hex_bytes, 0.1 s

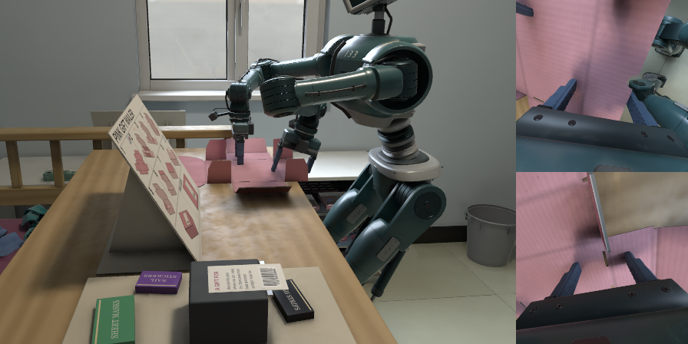R -54 443 1525, 0 100 0, -11 0 99, 80. L 102 454 1408, -31 95 -3, 94 31 10, 88. Base. Camera 458, 1 31 95, 100 -2 0

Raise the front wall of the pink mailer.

8008008008008008004688047EA7D6800800800549800800800
